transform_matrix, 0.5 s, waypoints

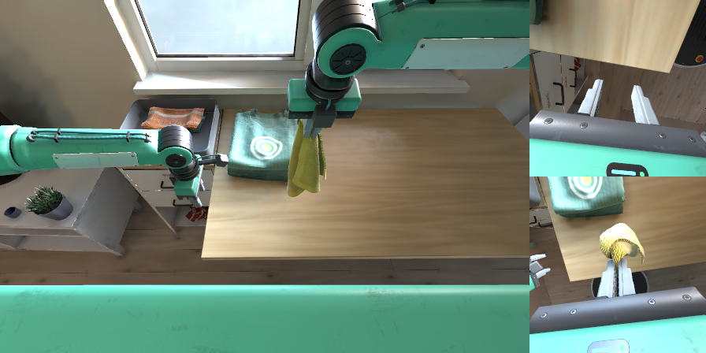R 474 -95 1136, 24 0 -97, 1 -100 0, 4. L 462 193 895, 1 0 -100, -100 0 -1, 43. Base. Head 0 54. Camera 128 0 1460, 58 0 -81, 0 -100 0
right matrix: 0.970 0.010 0.244 0.474 0.011 -1.000 0.000 -0.095 0.244 0.003 -0.970 1.136; gripper: 0.004
left matrix: 0.002 -1.000 0.008 0.462 -1.000 -0.002 0.000 0.193 0.000 -0.008 -1.000 0.895; gripper: 0.043
base: 0.000 0.000 0.000
head: 0.000 0.948

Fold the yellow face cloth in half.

right matrix: 0.967 0.011 0.253 0.476 0.011 -1.000 0.000 -0.097 0.253 0.002 -0.967 1.147; gripper: 0.000
